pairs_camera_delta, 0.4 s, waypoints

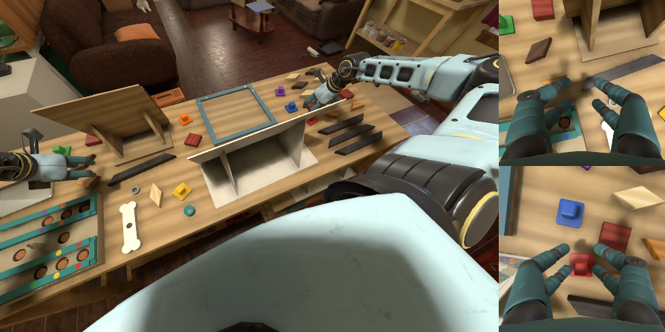R 266 -250 705, -20 21 96, 82 -51 28, 33, tips 19 -25 131, 19 24 131, -19 24 131, -19 -24 131. L -495 12 491, -7 7 99, 99 -15 8, 32, tips 19 24 131, 19 -23 131, -19 -24 131, -19 24 131. Base. Camera 558, 0 -48 -88

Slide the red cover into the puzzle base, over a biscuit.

R: position x=+2 y=+13 z=+12 rotation rx=-0.1 ry=+1.6 rz=+2.9 grip=+1 thumb thumb_x=+0 thumb_y=+0 thumb_z=+0 index index_x=+0 index_y=+0 index_z=+0 middle middle_x=+0 middle_y=+0 middle_z=+0 ring ring_x=+0 ring_y=+0 ring_z=+0 | L: position x=+0 y=+0 z=+0 grip=+1 thumb thumb_x=+0 thumb_y=+0 thumb_z=+0 index index_x=+0 index_y=+0 index_z=+0 middle middle_x=+0 middle_y=-1 middle_z=+0 ring ring_x=+0 ring_y=+1 ring_z=+0 | base forward=+0 left=+0 turn_left=+0.0
